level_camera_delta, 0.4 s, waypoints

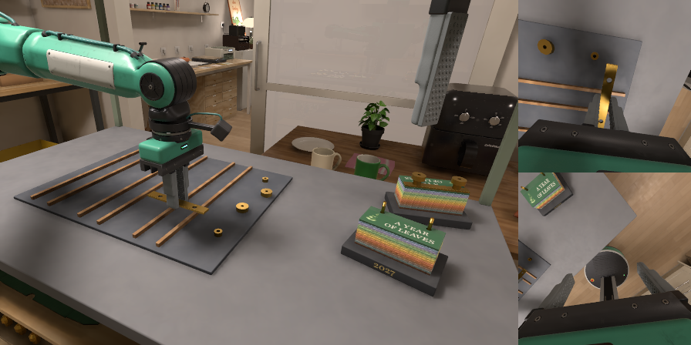R 158 53 179, 0 100 0, 51 0 -86, 110. L -139 299 504, 0 100 0, -44 0 -90, 16. Base. Camera 387, 2 43 90, 100 -4 0

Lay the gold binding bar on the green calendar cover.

R501500500500500500500 L656453487500509500491 B500500500
